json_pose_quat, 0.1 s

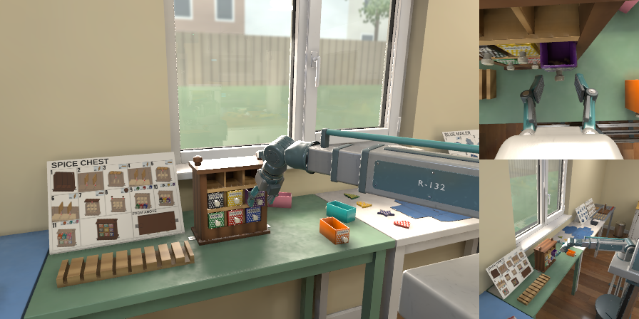R 675 266 949, 58 1 -82, 2 -100 0, 56. Base. Camera -250 652 1318, 92 -31 -23, -32 -95 0
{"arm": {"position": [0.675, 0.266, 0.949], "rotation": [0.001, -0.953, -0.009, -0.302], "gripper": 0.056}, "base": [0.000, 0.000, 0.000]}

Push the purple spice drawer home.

{"arm": {"rotation": [0.002, -0.953, -0.008, -0.302], "gripper": 0.028}}
